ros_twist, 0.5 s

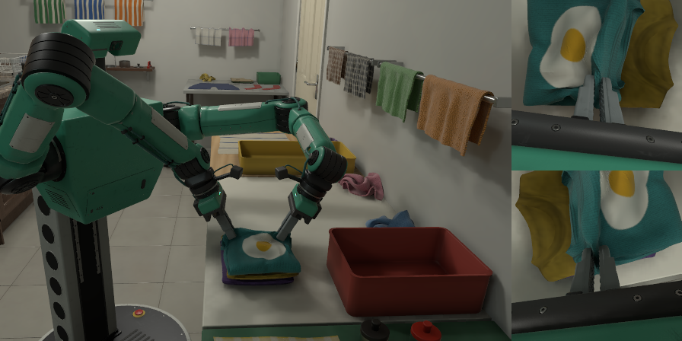R 486 47 96, 38 27 -88, 57 -82 0, 8. L 595 113 99, -38 -27 -88, -57 82 -1, 8. Base. Camera 1054 -715 610, -52 78 -34, 83 56 3

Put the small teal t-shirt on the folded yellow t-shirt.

right_twist: {linear: {x: -0.011, y: 0.016, z: -0.044}, angular: {x: 0.00, y: 0.00, z: 0.00}}
right_gripper: {position: 0.005}
left_twist: {linear: {x: -0.013, y: 0.015, z: -0.045}, angular: {x: 0.00, y: 0.00, z: 0.00}}
left_gripper: {position: 0.005}
cmd_vel: {linear: {x: 0.000, y: 0.000}, angular: {z: 0.000}}
